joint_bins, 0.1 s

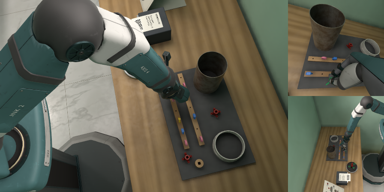R joints -13 51 112 4 50, 514 141 83, -29 41 -87, 76 -45 -47, 0, tips 15 41 124, 24 49 125, 6 53 125. Torso joints 791. Base. Camera 418 -187 945, 1 36 -93, 97 -22 -8

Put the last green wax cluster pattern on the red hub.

120 130 124 138 147 2 128 128 128 128 128 128 128 128 128 128 128 128 128
